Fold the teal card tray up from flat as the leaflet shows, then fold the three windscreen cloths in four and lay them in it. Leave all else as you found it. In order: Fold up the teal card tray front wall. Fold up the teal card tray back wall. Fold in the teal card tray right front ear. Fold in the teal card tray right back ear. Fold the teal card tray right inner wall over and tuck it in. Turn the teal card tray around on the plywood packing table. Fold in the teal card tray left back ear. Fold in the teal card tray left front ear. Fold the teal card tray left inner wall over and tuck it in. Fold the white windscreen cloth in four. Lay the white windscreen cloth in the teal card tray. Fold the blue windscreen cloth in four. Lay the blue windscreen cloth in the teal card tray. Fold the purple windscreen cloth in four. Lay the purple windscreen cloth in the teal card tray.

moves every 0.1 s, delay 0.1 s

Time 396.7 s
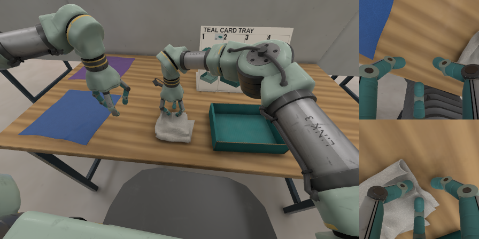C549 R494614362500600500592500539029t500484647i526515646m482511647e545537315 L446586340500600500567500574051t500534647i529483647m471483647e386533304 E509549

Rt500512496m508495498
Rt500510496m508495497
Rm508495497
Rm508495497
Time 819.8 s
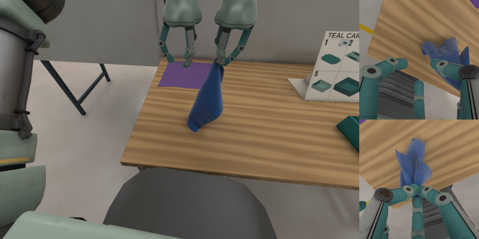C549 R531549349500600500541500409000t500492644i500502647m490503645e579504299 L500549352500600500559500581042t500529647i526485646m475485646e439504318 E509549

R481479486500502500500 L482479489
R484483489500502500500 L485483491500502500500
R488487491 L488487493
R492489494 L490492497
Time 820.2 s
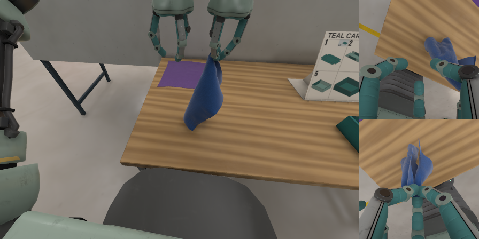C549 R526544346500600500539500408000t500492644i500502647m489502645e575500298 L495544350500600500561500580042t500529647i525485646m475485646e435501315 E509549

R494490495500501501500 L489495500
R493486495500501503500 L484497504
R491483494500500504500 L477498507
R489480494501500505500 L472499508
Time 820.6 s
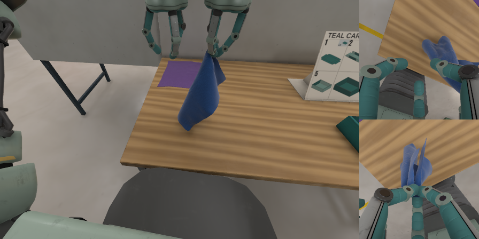C549 R524541345498600500538501407000t500492644i500502647m489502645e574499297 L490543351500600500561500579042t500529647i525485646m475485646e432500314 E509549

R488480494501500505500 L470499509
R488482494501500505500 L471500508
R489484494501500505500 L472503508
R490486495 L474507507
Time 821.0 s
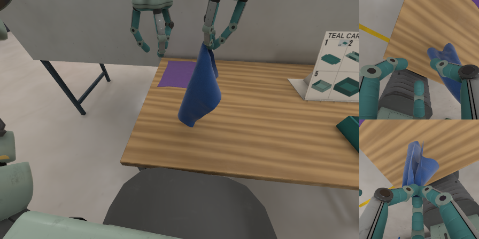C549 R520535343493600501538504408000t500492644i500502647m490502645e573497296 L482543354500600500561500579042t500529647i525485646m475485646e426501313 E509549

R491487496501500504500 L475511507
R491488496500500504500 L476516506
R492489496500500504500 L477521506
R492490496501500504500 L478526505
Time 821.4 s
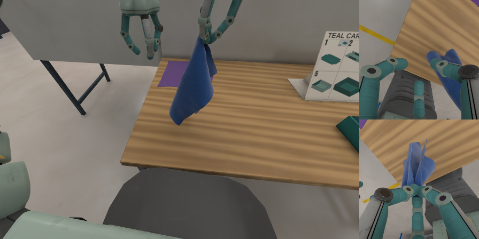C549 R517532343489599501538506408000t500492644i500502647m490502645e572496295 L474548356500600500561500579042t500529647i525485646m475485646e420504313 E509549

R493491496501500504500 L479529504
R494493496501500504500 L481532504
R495494497501500504500 L483533503
R496496498 L487528502
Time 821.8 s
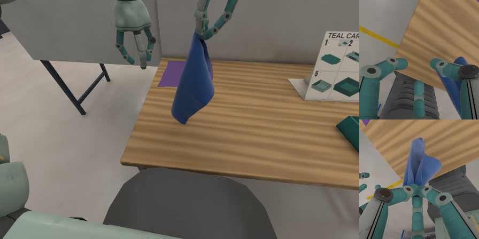C549 R516529341485599502536508407000t500492644i500502647m490502645e573495293 L469556357500600500562500579042t500529647i525485646m475485646e415509314 E509549

R498497498500500503500 L491522501
hold
hold
R501499498
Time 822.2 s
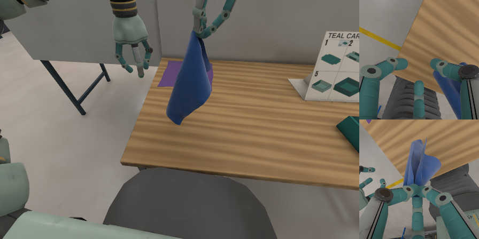C549 R515528340483598502536509407000t500492644i500502647m490502645e573496293 L467562358500600500562500579042t500529647i525485646m475485646e412512315 E509549

hold
hold
hold
hold
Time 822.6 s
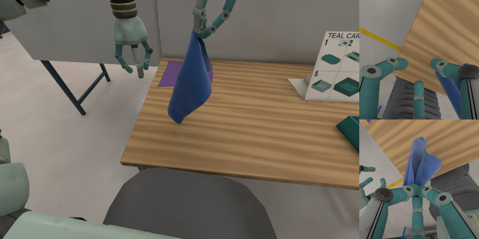C549 R515528340482598502536509407000t500492644i500502647m490502645e573496294 L467562358500600500562500579042t500529647i525485646m475485646e412512315 E509549

L501499499
hold
hold
hold
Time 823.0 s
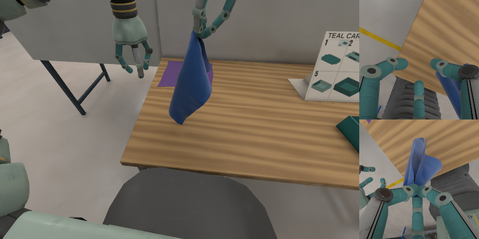C549 R515528340482598502536509407000t500492644i500502647m490502645e573496294 L467562358500600500562500579042t500529647i525485646m475485646e412512315 E509549

hold
hold
hold
hold
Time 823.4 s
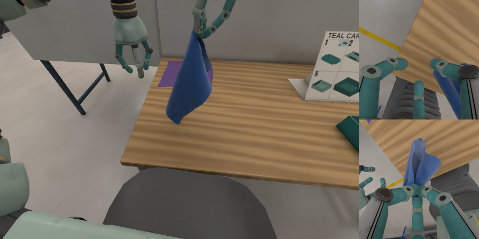C549 R515528340482598502536509407000t500492644i500502647m490502645e573496294 L467562358500600500562500579042t500529647i525485646m475485646e412512315 E509549

hold
hold
hold
hold
